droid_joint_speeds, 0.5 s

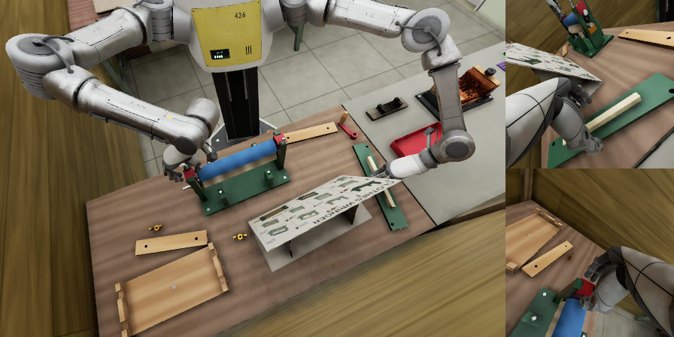R joints 102 52 -97 102 -92 101 -33, 556 -194 1037, -1 4 -100, 16 -99 -5, 38, tips 14 24 134, 26 78 136, 7 79 136, -11 43 71. L joints 74 71 -119 57 -11 67 57, 615 484 881, 0 0 -100, -5 100 0, 77, tips 11 -5 134, 25 -97 135, 7 -98 135, -11 -98 132. Torso joints 727. Base. Camera 896 -8 1687, -44 2 -90, 15 99 -5

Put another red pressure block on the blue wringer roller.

[0.27, 0.05, -0.14, -0.03, 0.19, -0.03, -0.11, 0.63, 0.000, 0.000, 0.000, 0.000, 0.000, 0.000, 0.000, 0.000, 0.000, 0.000, 0.000, 0.000, 0.00, -0.01, 0.00, -0.01, 0.00, 0.00, 0.00, 0.26, 0.000, 0.000, 0.000, 0.000, 0.000, 0.000, 0.000, 0.000, 0.000, 0.000, 0.000, 0.000, 0.001, 0.000, 0.000, 0.000]
